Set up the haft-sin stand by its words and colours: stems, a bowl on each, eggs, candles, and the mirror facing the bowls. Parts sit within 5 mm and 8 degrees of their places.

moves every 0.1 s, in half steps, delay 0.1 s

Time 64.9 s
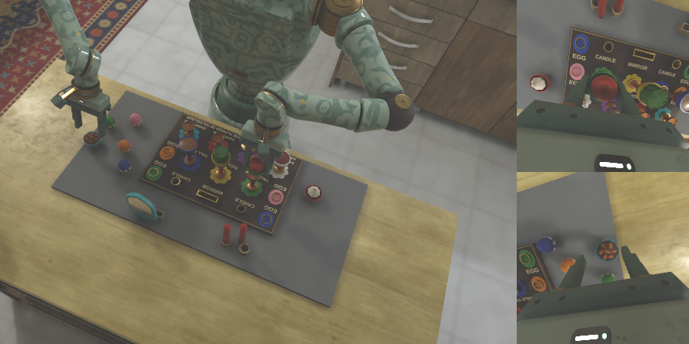C558 R405755428490596474407500538064e385672503 L522740396491596474407501537050e600691411

R500502500
hold
hold
hold
R501510503 L499506502
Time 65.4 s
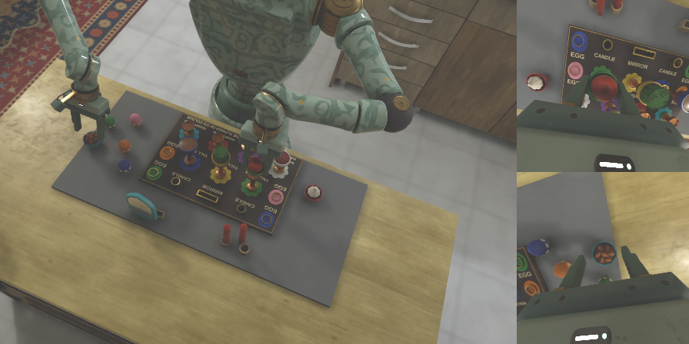C558 R405756428490596474407500538064e385672503 L522741396491596474407501537050e600691411

R500522500 L499514502
R500532500501500503500e501526494 L499518502
R500536500e502528492 L500516500
R501534503 L502516501
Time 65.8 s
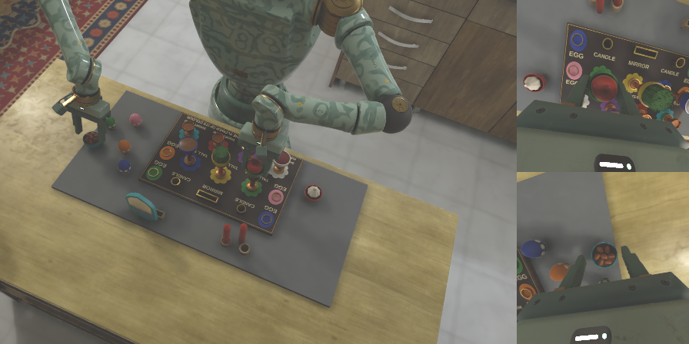C558 R405760428489596474407500538064e385675502 L522743396491596475407501537050e599693411

R499526502 L502518501
L500510500499500502500
R502502501
hold
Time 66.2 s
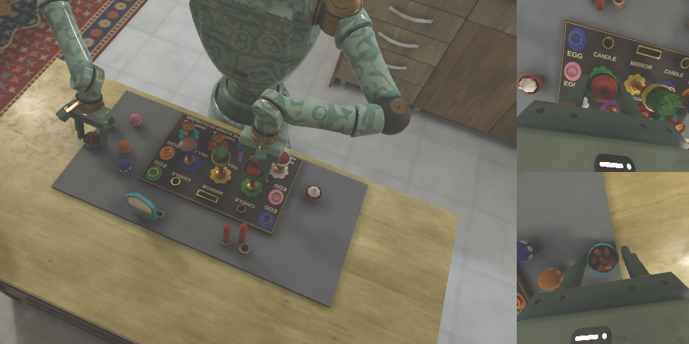C558 R405766428489596475407499538064e386678500 L522747396490596474407501537050e600695412

hold
R500498500500500500483 L501500503500500500515
hold
L500500500
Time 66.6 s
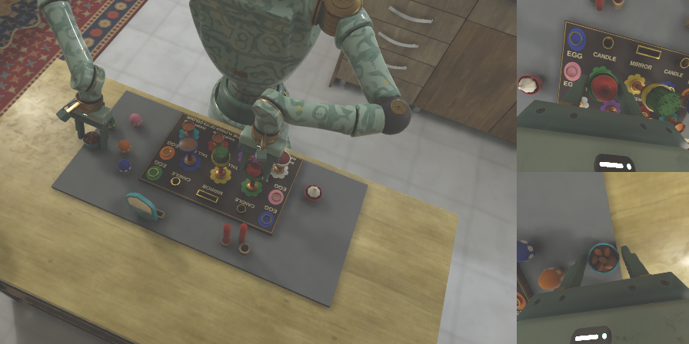C558 R405766428489596475407499538050e386679500 L522747396490596474407501537065e600695412

hold
R501496503 L500496500
R502482501500500500497 L502480501
R504462500 L502462501
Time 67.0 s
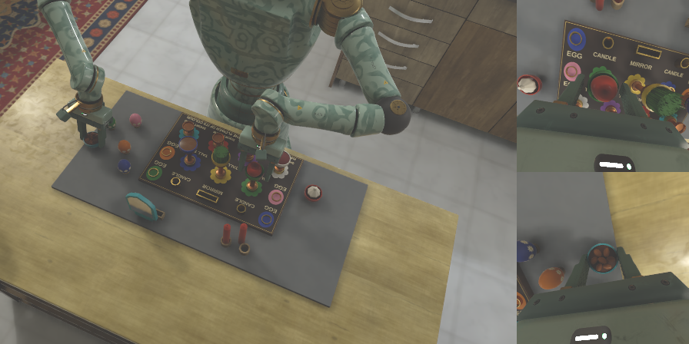C558 R405765428489596475407499538050e385678501 L522746396490596474407501537065e600694412

R521442504 L506442501
R543432509 L513430500
R571440515 L535440498
R593456517e515472472 L556466496
